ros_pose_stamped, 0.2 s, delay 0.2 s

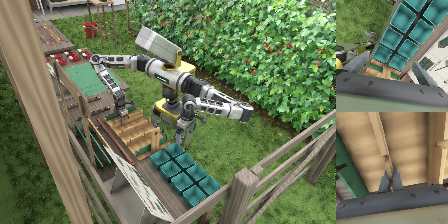R 297 -180 43, -1 1 -100, 21 98 0, 7. L 290 330 245, 0 0 -100, 100 10 0, 110. Base. Camera 1059 843 1105, -61 -50 -61, -66 75 4
right_pose: {position: {x: 0.2966, y: -0.1801, z: 0.0432}, orientation: {x: -0.104, y: -0.995, z: -0.002, w: 0.005}}
right_gripper: {position: 0.0074}
left_pose: {position: {x: 0.2903, y: 0.3300, z: 0.2452}, orientation: {x: 0.672, y: 0.740, z: -0.001, w: 0.002}}
left_gripper: {position: 0.1100}
base: {forward: 0.0000, left: 0.0000, turn_left: 0.000}

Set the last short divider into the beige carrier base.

right_pose: {position: {x: 0.2965, y: -0.1800, z: 0.0337}, orientation: {x: -0.104, y: -0.995, z: -0.002, w: 0.005}}
right_gripper: {position: 0.0004}
left_pose: {position: {x: 0.2904, y: 0.3302, z: 0.2452}, orientation: {x: 0.672, y: 0.740, z: -0.001, w: 0.002}}
base: {forward: -0.0001, left: 0.0000, turn_left: 0.000}
